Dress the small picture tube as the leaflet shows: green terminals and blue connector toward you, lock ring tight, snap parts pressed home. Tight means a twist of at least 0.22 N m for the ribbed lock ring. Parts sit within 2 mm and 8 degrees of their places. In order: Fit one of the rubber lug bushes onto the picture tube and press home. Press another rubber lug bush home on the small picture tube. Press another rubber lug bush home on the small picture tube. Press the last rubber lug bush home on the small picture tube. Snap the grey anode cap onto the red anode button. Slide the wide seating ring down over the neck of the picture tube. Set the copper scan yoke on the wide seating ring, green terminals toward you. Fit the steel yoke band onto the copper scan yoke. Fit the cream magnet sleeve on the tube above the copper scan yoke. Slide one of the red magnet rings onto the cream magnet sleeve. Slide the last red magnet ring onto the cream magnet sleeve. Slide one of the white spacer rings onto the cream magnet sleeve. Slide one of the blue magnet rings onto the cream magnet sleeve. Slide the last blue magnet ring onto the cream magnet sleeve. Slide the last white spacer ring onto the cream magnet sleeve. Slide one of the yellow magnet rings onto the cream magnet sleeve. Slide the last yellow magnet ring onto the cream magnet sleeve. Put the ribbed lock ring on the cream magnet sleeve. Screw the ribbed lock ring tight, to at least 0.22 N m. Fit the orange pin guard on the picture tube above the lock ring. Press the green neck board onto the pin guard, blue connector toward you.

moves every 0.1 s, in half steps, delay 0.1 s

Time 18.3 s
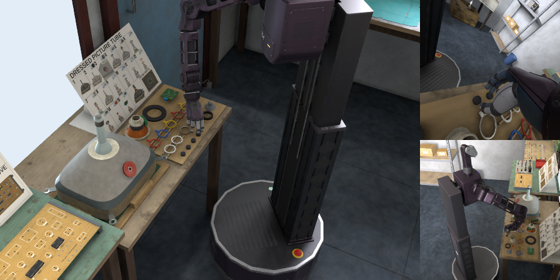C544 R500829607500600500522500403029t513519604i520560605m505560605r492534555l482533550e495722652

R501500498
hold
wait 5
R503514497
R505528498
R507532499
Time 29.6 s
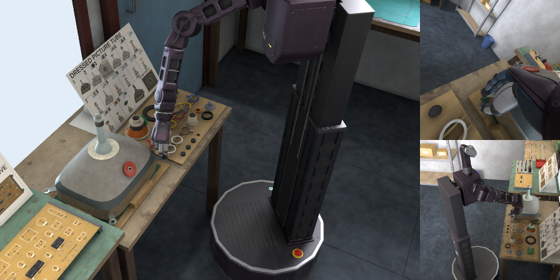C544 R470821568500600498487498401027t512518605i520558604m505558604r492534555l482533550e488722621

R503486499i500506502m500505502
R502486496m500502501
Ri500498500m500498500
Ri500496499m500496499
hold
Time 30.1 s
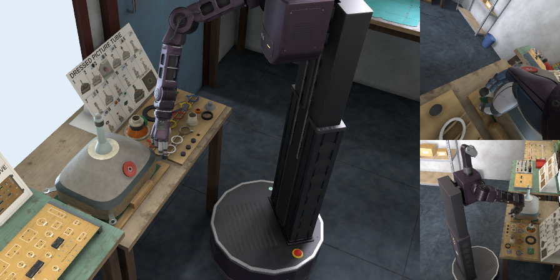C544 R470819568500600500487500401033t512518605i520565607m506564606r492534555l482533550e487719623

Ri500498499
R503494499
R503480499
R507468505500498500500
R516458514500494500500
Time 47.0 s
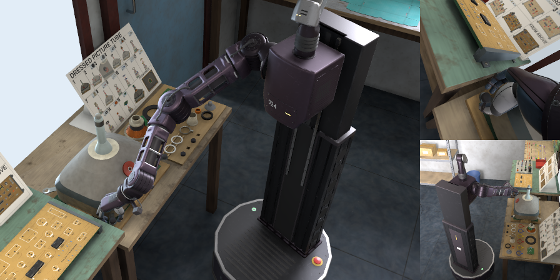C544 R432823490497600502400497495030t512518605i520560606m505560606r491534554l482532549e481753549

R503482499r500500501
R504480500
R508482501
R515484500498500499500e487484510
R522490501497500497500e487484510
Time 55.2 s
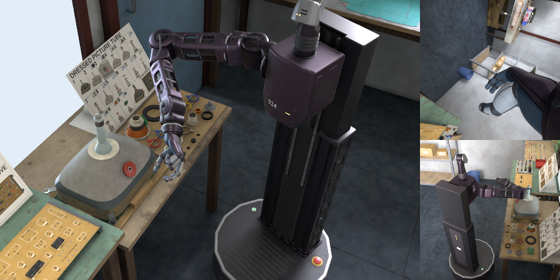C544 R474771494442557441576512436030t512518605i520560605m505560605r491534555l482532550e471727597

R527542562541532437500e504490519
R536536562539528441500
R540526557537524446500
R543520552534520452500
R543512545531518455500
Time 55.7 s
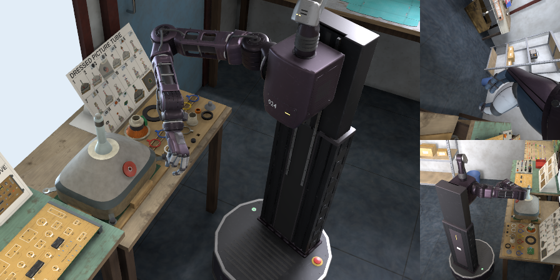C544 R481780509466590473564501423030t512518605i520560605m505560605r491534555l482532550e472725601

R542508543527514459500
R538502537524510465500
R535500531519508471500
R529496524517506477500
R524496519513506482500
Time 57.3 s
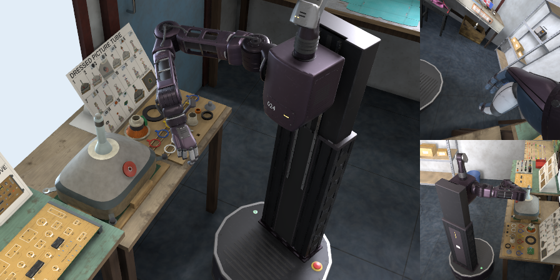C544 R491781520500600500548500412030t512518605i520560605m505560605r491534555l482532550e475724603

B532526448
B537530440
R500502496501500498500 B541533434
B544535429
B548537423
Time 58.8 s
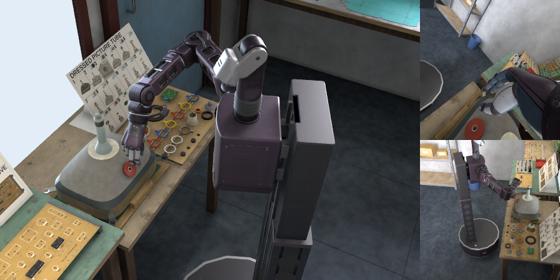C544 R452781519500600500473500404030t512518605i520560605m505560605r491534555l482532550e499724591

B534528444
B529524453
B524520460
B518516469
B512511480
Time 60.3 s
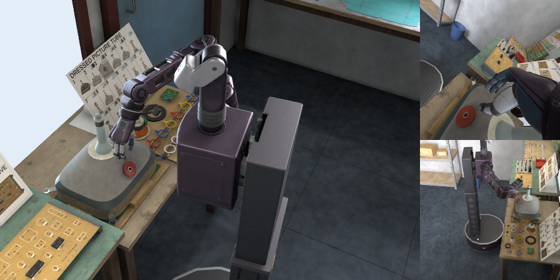C544 R443781525500600500454500411030t512518605i520560605m505560605r491534555l482532550e505724584

R526520529500492500500
R536526542500486500500
R547534556500480500500
R554542566500476500500
R560548572500474500500
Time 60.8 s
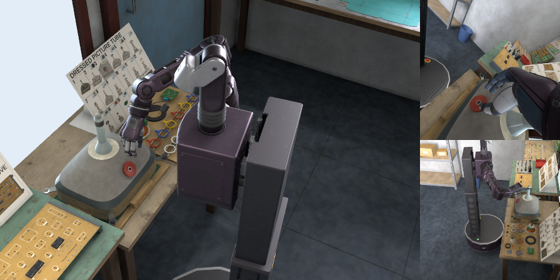C544 R451787535500600499463499407030t512518605i520560605m505560605r491534555l482532550e513724585

R564552579500472500500
R565554581502470501500
R564556579503470499500
R564558579503468499500
R563560576500470500500
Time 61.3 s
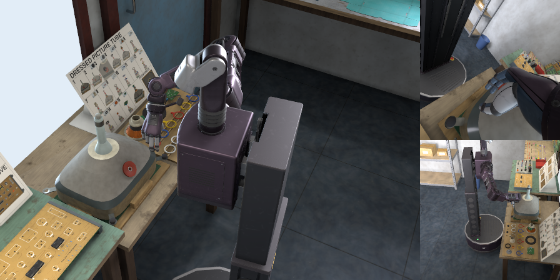C544 R466800553500600499485499401030t512518605i520560605m505560605r491534555l482532550e523724584

R561560575500470500500
R561564575502470501500
R556568571503470499500
R549570563503472499500
R539568550503474499500e463530499
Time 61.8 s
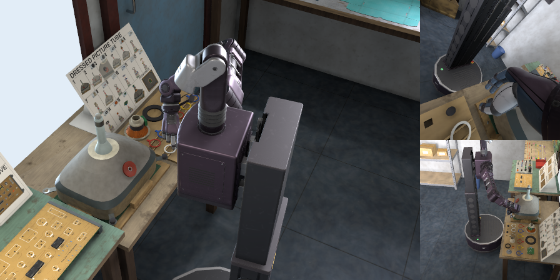C544 R481815571500600499510499400030t512518605i520560605m505560605r491534555l482532550e523727584

R530564535502478501500
R517552521502486501500
R509542510
R503524503
hold
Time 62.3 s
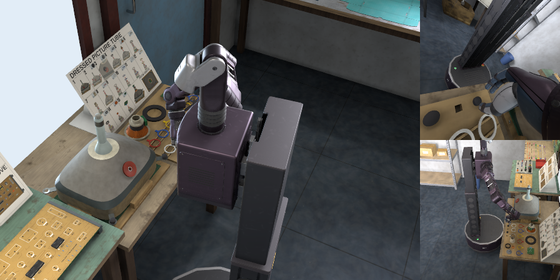C544 R486828578500600499522499402030t512518605i520560605m505560605r491534555l482532550e516734583

hold
hold
R499514497
R499528497
R501534498
R500526500
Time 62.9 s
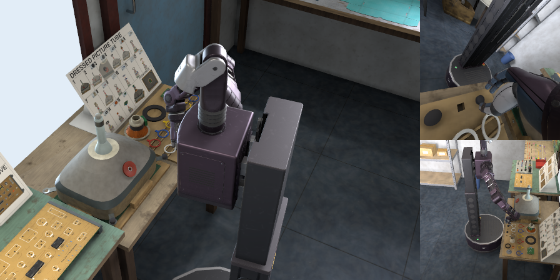C544 R486832578500600500522500402030t512518605i520560605m505560605r491534555l482532550e515737582

R499518497
R499510497
hold
R500500500
hold
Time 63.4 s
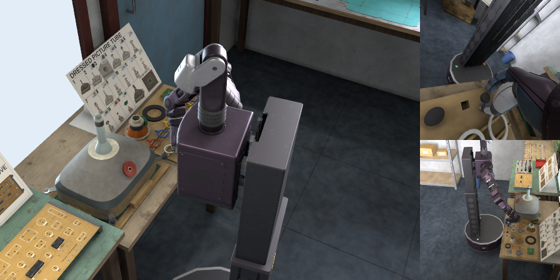C544 R486836579500600500522500402029t512518605i520560605m505560605r491534555l482532550e513740582

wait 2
Rt500505500i500495500m500495500
R500502500
Rt500506500i500495500m500495500
Rt500506500i500495500m500495500
Ri500495500m500495500
Rt500507500i500495500m500495500
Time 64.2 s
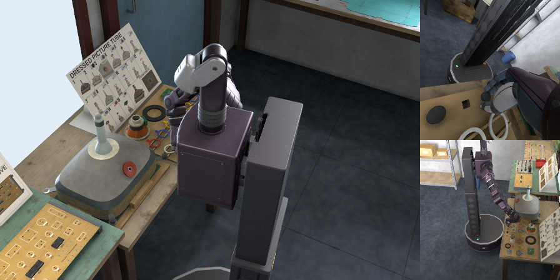C544 R486836579500600500522500402019t512522605i520554606m505554605r491534555l482532550e513740582

Rt500508499i500494500m500495500
Rt500509499i500499500m500500499
Rt501506498i500498499m500498499
Rt501511497i499496498m500496498r500500499
Rt502514496i499493498m500493498r500500497l501501498
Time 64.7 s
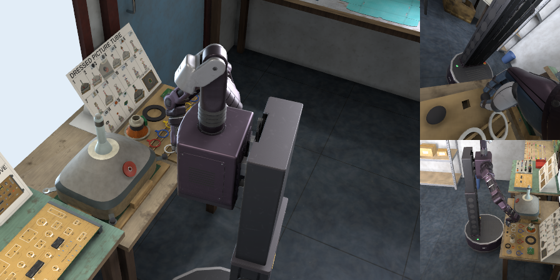C544 R486836579500600500522500402015t512524605i520552606m505552605r491534555l482532550e513740582

R500502496t502516495i499492497m500492497
hold
Rr500500498l501500498
Ri498494498r500500498l500500498
hold
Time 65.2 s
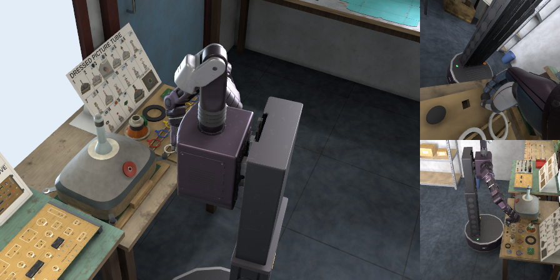C544 R486836579500600500522500402012t512525605i521550605m506551605r491534552l482533547e513740582

Rr500500498l500500498
R499500497
R499494497
R499486497r500501498l500501498
R501478498
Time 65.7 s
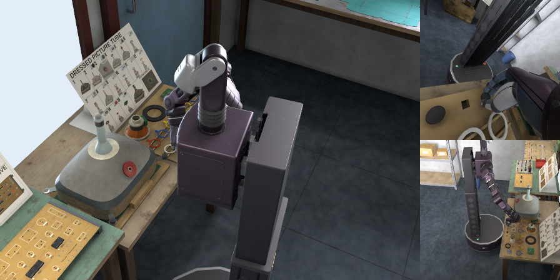C544 R486835579500600500522500402013t513525605i520551605m506551605r492534550l482533545e513740582

R501468494500502500500
R497456488500506500500
R491446476500514500500t501514496r500501499l500501500
R487440466500524500500
R480434456500534500500
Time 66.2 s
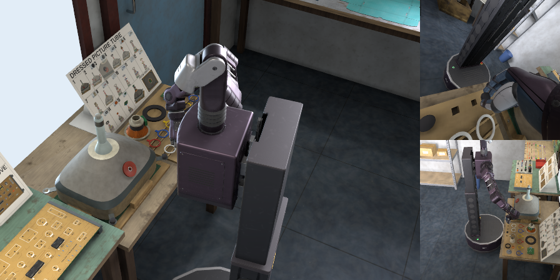C544 R485825575500600500514500401013t512525605i520551605m506551605r492535548l482535543e520732583

R475430447500540500500
R469428442498544499500
R468432440498544499500
R462434437498546499500
R460436436500544500500
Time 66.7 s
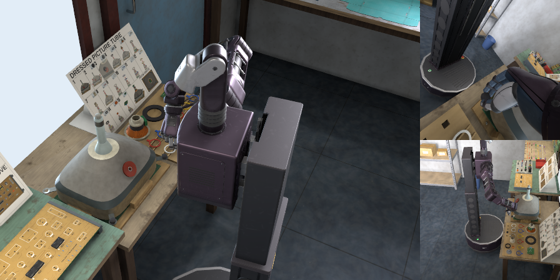C544 R478810564500600501483501402013t512525605i520551605m506551605r492536547l482535543e528724583

R456438437499544502500
R451442437499544502500
R445446436497546501500
R443448437498546499500
R440452438498544499500
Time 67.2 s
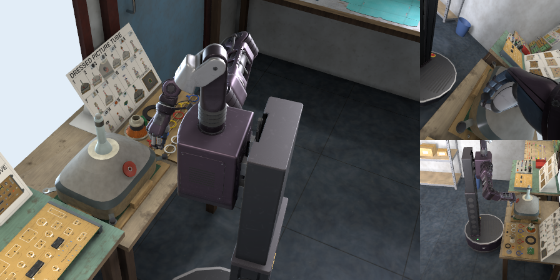C544 R467796549500600500448500414013t512525605i520551605m506551605r492536547l482535543e533720583

R436456437500544500500
R433462440500544500500
R427466442500546500500
R424470444498546499500e423524505
R419476446499546502500e408524501
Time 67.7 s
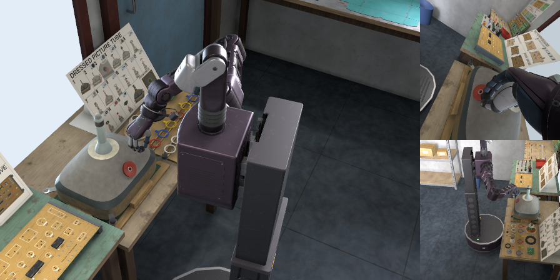C544 R452786535501600501422501438013t512525605i520551605m506551605r492536547l482535543e524723584

R416482452499546502500
R414488453500546500500
R411494458500546500500
R410502462500546500500
R409510468499546502500
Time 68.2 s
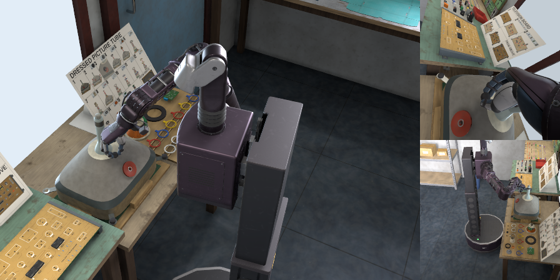C544 R431783525501600500404501470013t512525605i520551605m506551605r492536547l482535543e500730582

R407516472499546502500
R408522476502544501500e406532450
R410528480502544501500e414530447
R411534484500546500500e418522444
R415540490500546500500e423512442
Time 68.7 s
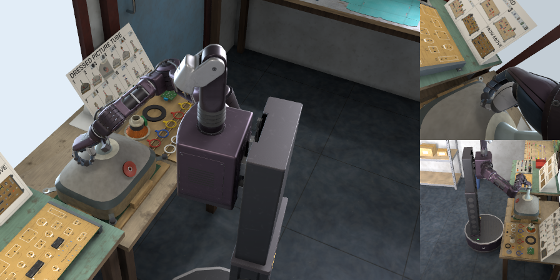C544 R409788519500600500400500507013t512525605i520551605m506551605r492536547l482535543e477739572

R417544496500544500500e424498440
R418548498502544501500e432504437
R420554502502544501500e439520429
R423558505501546498500e446530424
R426562509501546498500
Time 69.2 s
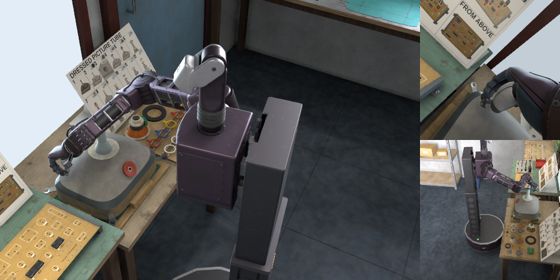C544 R389798518500600499409500542013t512525605i520551605m506551605r492536547l482535543e460741557

R432566511500544500500
R441566511502542501500
R454562510502536501500
R468554508502528501500
R479548508500518500500
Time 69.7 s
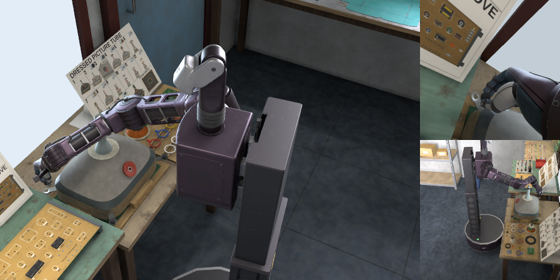C544 R374813520501600500428501569013t512525605i520551605m506551605r492536547l482535543e450749536

R490538507
hold
hold
R502500501502500501500
hold
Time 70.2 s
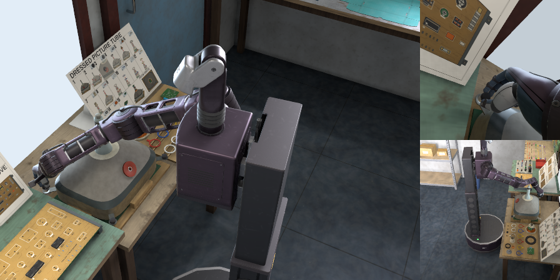C544 R372819521500600499432501573013t512525605i520551605m506551605r492536547l482535543e448752527

hold
R501510498504500500500i499494498m499492496r500501499
R501518498509500500500
R499520497509500500500
R499514497
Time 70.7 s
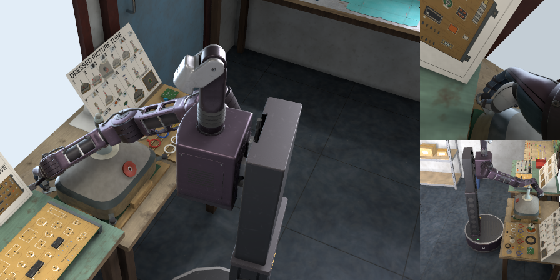C544 R371822521501600504432498573012t512525605i520551605m505550605r492536547l482535543e447753523

R501510498
R503506499
R503506499
hold
R501500498
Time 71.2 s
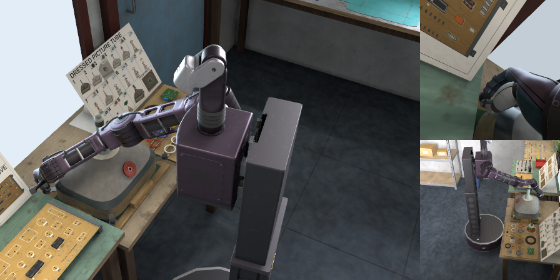C544 R371823521501600504432497573012t512525605i520550605m505550605r492537547l482535543e447753522

hold
hold
Rt500507498i500497499m500496498
Rt501500500i500500501m500499500
Rt500498500i500502500m500502500
Rt500496500i500504500m500504500
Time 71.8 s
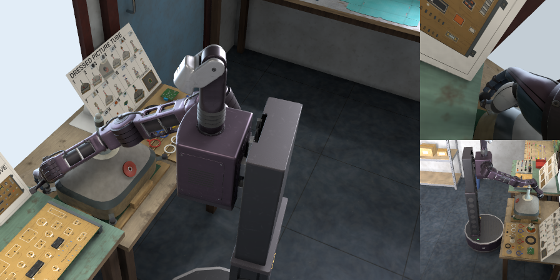C544 R371823521501600504432497573015t513524605i520551606m505551605r492537547l482535543e447753522

Rt500493499i500509499m500509499r500500501l500500501
Ri500509500m500509500r500497503l500500503
Rt500497500i500506500m500506500r500499504l500499503
Rr500498506l501498505
Rt500501500l501498503
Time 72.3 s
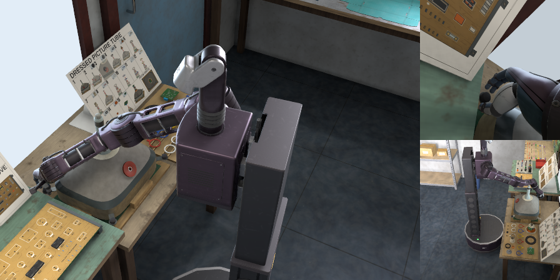C544 R371823521501600504432497573030t512517605i520560605m505560605r492535551l482534546e447753521

Rr500499504
Rl500500501
Rr500500502l500500502
R501492498
R501486498
R503480499
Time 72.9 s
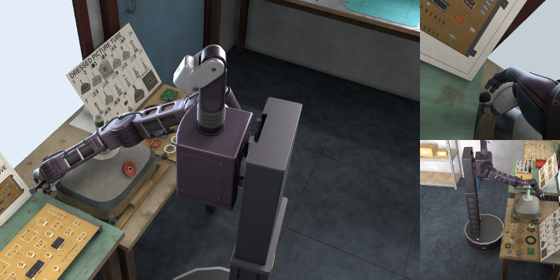C544 R371823521501600504432497573029t513518604i520560605m505560605r492534555l482533550e447753522

R505480498
R508484492498500499500
R511490485496500500500
R514494482495500502500
R517498481495500502500e506498520
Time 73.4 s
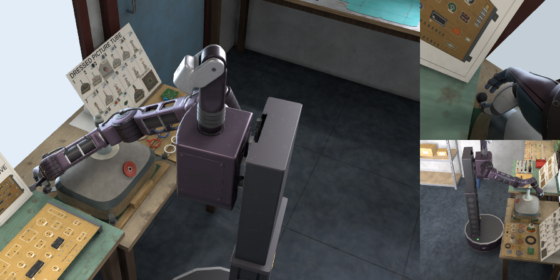C544 R373819520500600503432498573029t513518604i520560605m505560605r492534556l482533550e448753527

R515504485496500500500
R509510491
R504514495
R501514498
R501514498
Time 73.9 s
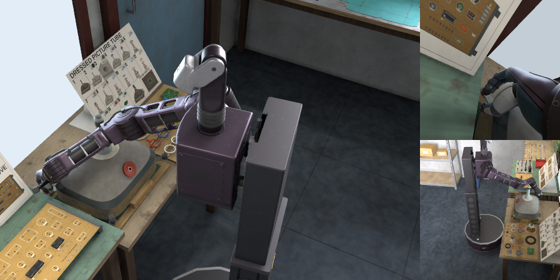C544 R375821518500600500432500573029t513518604i520560605m505560605r492534556l482533550e449753528

R503520499
R503524499m501500501
R503526497i500501501
R503526497m501501502
Rm500502502
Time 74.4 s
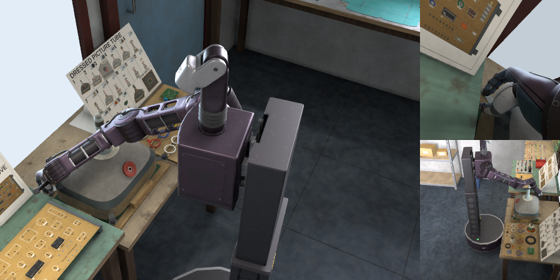C544 R374822518498600501432498573027t513518604i520558604m505558604r492534556l482533550e449753526

R503520497i500503501m500503502
R504510495
R503500497i500504501m501504502
R503490497
R503486499i500503501m501503502
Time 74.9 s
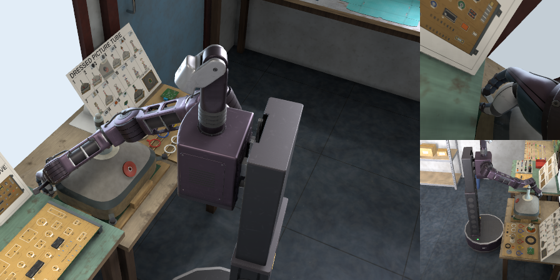C544 R375821518499600501432499573029t513518604i520560605m505560605r492534556l482533550e449753527

Ri500499500
Rm499499499
hold
R501498498m499498498
R501494498
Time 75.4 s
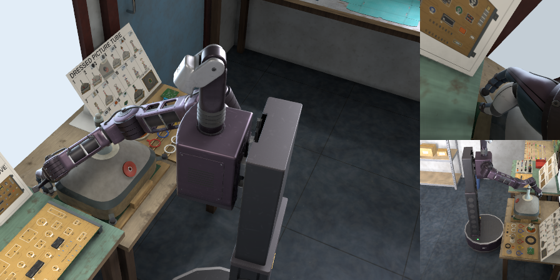C544 R375820518500600500432500573030t513518604i520561606m505561605r492534556l482533550e449753529

R501478498m500499500
R501458498
R501436498
R503418499e490450537
R501398498e483426538
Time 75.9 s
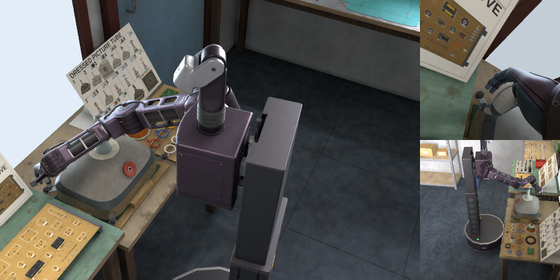C544 R375811517500600500432500573029t513518604i520561606m505560605r492534556l482533550e449750532

R501386498e479402537
R501380498e479390528
R503374499e485380524
R503374499e488378512
R503374499
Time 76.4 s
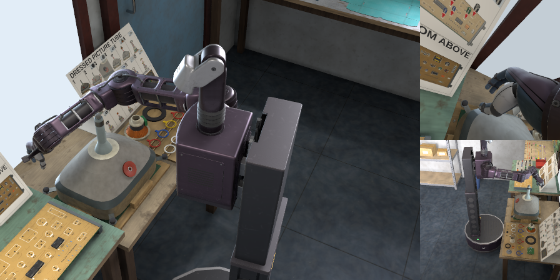C544 R375784518499600500432499573029t513518604i520561606m505560605r492534556l482533550e445728540

R501374498e503376497
R501376498e509372489
R501386498e512378479
R502400496e513408480
R502420496e513428480
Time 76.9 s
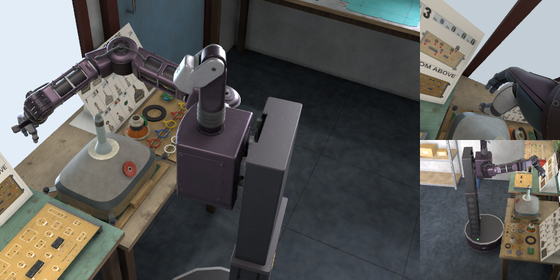C544 R375756518500600500432500573029t513518604i520561606m505560605r492534556l482533550e446700540

R501438498e512446483
R501462498e508468488
R502482496
hold
hold
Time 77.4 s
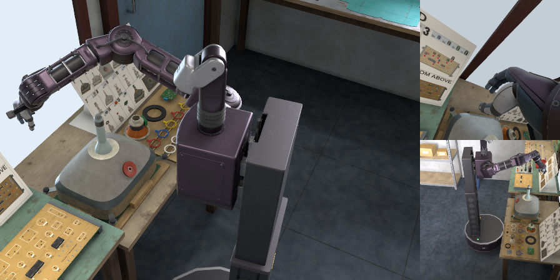C544 R375745518500600500432500573029t513518604i520561606m505560605r492534556l482533550e448688536

hold
B498497497
B493487487
B486473473
B478461460
B473453451
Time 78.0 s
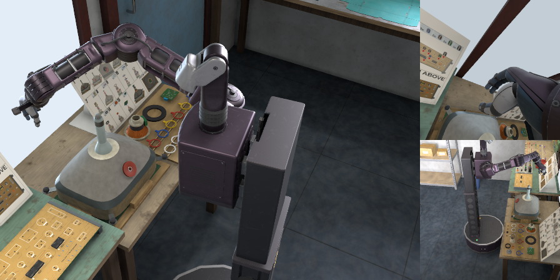C544 R380746525501600501435500576029t513518604i520561606m505560605r492534556l482533550e455688543

B470448446
B471450448
B474455454
B480465463
B487478476
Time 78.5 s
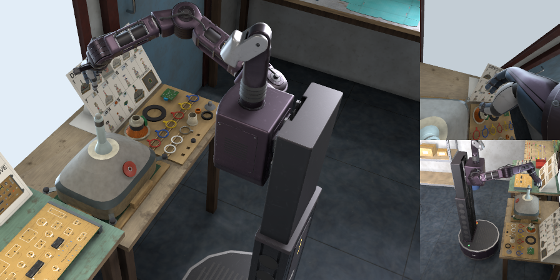C544 R420745572500600500450500587029t513518604i520561606m505560605r492534556l482533550e497688575

hold
hold
hold
hold
hold
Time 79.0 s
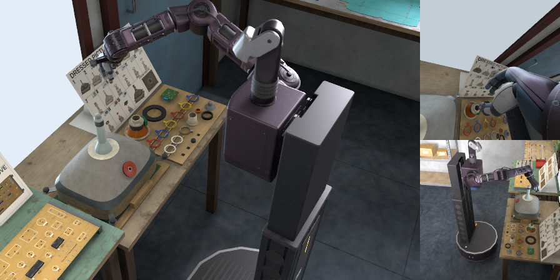C544 R425746576500600500453500588029t513518604i520561606m505560605r492534556l482533550e501688576

hold
hold
hold
hold
hold
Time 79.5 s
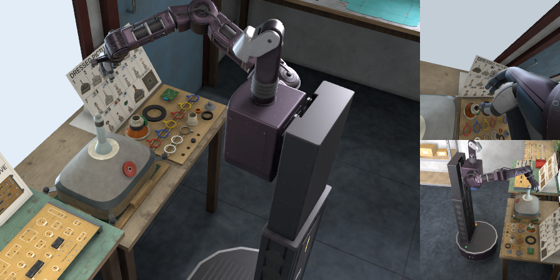C544 R425745577500600500453500588029t513518604i520561606m505560605r492534556l482533550e501688577

hold
R502504496
R501514498e500516500
R501530498e500532500
R501544498e500546500
R502556496e499552502
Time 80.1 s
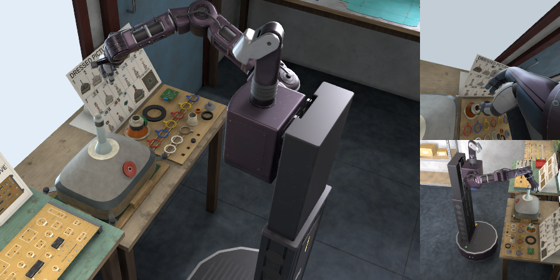C544 R425748577500600500453500588029t513518604i520561606m505560605r492534556l482533550e501691577

R502558496e499554502
R502552496e500550500
R501548498e500550500
R502546496e500548500
R502544496e500548500
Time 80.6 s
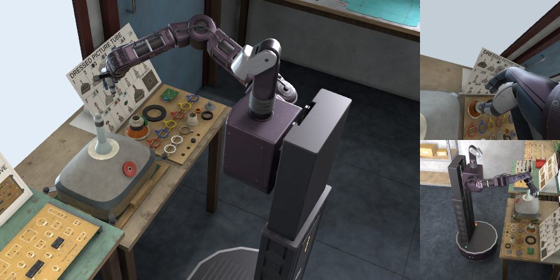C544 R425761577500600500453500588029t513518604i520561606m505560605r492534556l482533550e501703577

R502548496e500550500
R501548498e500550500
R501546498e500550500
R501542498e501548498
R502534496e501542498
